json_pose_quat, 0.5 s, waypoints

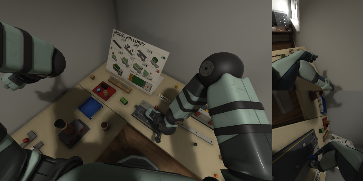R 409 -50 899, 41 -23 -88, 51 86 1, 7, tips 13 25 104, 13 51 105, 6 38 52, -9 36 47. L 361 452 1241, 66 55 -51, 72 -65 24, 81, tips 13 10 103, 18 -89 104, 3 -89 105, -11 -90 102. Base. Head 8 56. Camera 124 11 1565, 55 7 -83, 13 -99 0
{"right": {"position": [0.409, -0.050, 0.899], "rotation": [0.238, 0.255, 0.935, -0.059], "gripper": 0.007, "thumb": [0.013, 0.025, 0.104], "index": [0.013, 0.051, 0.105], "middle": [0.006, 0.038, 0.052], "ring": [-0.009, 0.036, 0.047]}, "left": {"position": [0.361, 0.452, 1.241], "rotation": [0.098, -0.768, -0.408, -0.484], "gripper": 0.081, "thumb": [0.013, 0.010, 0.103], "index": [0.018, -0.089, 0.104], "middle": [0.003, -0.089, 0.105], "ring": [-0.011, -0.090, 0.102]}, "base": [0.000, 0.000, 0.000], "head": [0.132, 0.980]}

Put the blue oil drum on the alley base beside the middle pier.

{"right": {"position": [0.410, -0.052, 0.896], "rotation": [0.239, 0.255, 0.935, -0.058], "gripper": 0.000, "thumb": [0.014, 0.032, 0.102], "index": [0.014, 0.045, 0.103]}, "left": {"rotation": [0.098, -0.767, -0.408, -0.485]}}
